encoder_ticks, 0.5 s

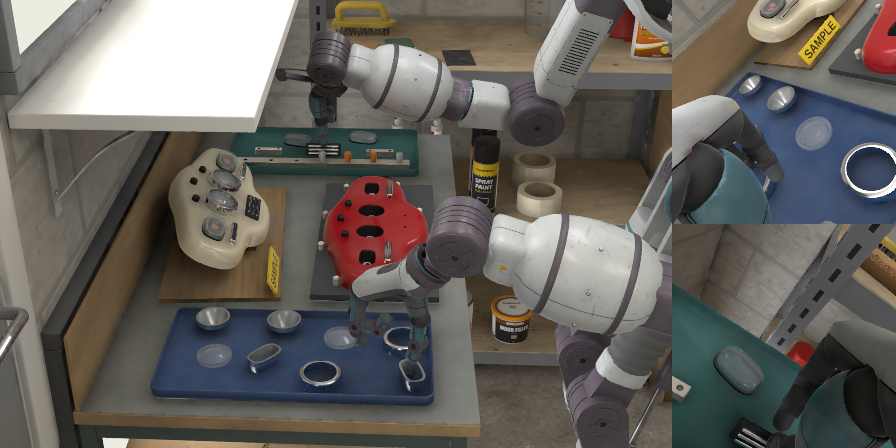R joints 26 16 -3 100 -22 -110 82, 607 -424 49, 0 0 -100, 0 -100 0, 0, tips 22 44 151, 25 67 153, 9 54 81. L joints -7 36 13 122 50 -67 -17, 457 386 68, -1 0 -100, -90 43 1, 41, tips 22 -16 153, 21 -100 155, 8 -54 93. Torso joints 539. Base. Camera 452 1592 925, 6 -88 -48, -100 -6 -1
2342,2232,2009,3180,1798,798,2984,0,22,44,151,25,67,153,9,54,81,1969,2458,2200,3435,2614,1281,1851,41,22,-16,153,21,-100,155,8,-54,93,539,0,0,2048

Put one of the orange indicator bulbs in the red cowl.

2347,2234,2012,3192,1798,783,2974,0,22,47,154,25,67,155,9,55,93,1969,2458,2200,3435,2614,1281,1851,42,22,-15,153,21,-100,155,8,-54,94,539,0,0,2048
